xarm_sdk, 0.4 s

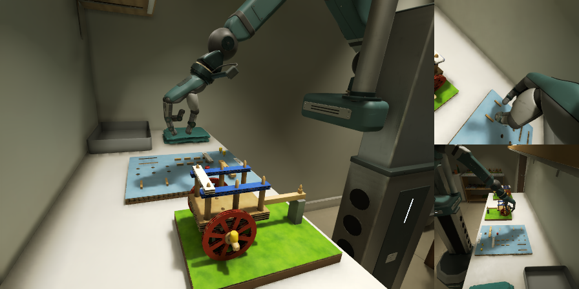R 60 628 190, 2 -3 -100, -1 100 -3, 10, tips 15 29 124, 15 65 126, 6 43 74. Base. Camera -480 729 326, 89 -33 -30, -34 -94 5
arm.set_servo_cartesian([59.6, 627.8, 189.7, -178.2, 1.3, -179.4])
arm.set_gripper_position(89)
arm.move_thumb(14.9, 29.0, 124.2)
arm.move_index(15.0, 64.9, 125.7)
arm.move_middle(6.2, 43.1, 73.7)
base.move(0.0, 0.0, 0.0)

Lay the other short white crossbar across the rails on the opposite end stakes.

arm.set_servo_cartesian([59.5, 627.9, 189.6, -178.2, 1.3, -179.4])
arm.set_gripper_position(90)
arm.move_thumb(14.7, 29.0, 124.2)
arm.move_index(14.9, 64.6, 125.6)
arm.move_middle(6.3, 43.2, 73.7)
base.move(111.8, 0.4, 0.6)
